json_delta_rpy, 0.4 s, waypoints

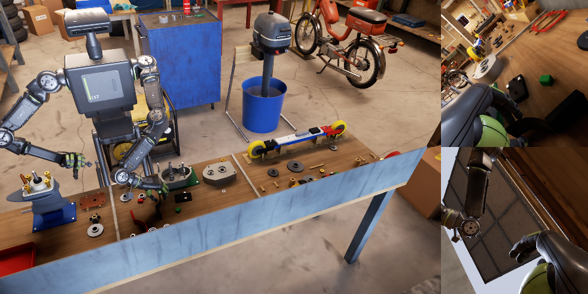R 339 -187 122, 100 3 0, -1 49 87, 57, tips 15 11 125, 24 83 126, 7 83 126, -10 40 66, -21 39 60. L 535 128 23, 1 20 -98, -5 -98 -20, 24, tips 15 -27 125, 23 -66 126, 6 -66 125, -10 -40 66, -21 -39 60. Base. Camera 1492 34 1089, -72 29 -64, 36 93 1

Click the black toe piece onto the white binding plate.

{"right": {"position": {"x": -0.1, "y": 0.2, "z": 0.0}, "thumb": {"thumb_x": 0.1, "thumb_y": 0.1, "thumb_z": 0.0}, "index": {"index_x": 0.0, "index_y": 0.2, "index_z": 0.0}, "middle": {"middle_x": 0.0, "middle_y": 0.1, "middle_z": 0.0}, "ring": {"ring_x": 0.0, "ring_y": 0.0, "ring_z": -0.1}, "little": {"little_x": 0.2, "little_y": -0.1, "little_z": 0.0}}, "left": {"position": {"x": 0.1, "y": 0.4, "z": -0.2}, "grip": 0.13, "thumb": {"thumb_x": 0.0, "thumb_y": -7.0, "thumb_z": 0.0}, "index": {"index_x": 0.0, "index_y": 5.0, "index_z": 0.0}, "middle": {"middle_x": 0.0, "middle_y": 5.0, "middle_z": 0.0}, "ring": {"ring_x": 0.0, "ring_y": 0.0, "ring_z": 0.1}, "little": {"little_x": 0.4, "little_y": -0.1, "little_z": -0.5}}}
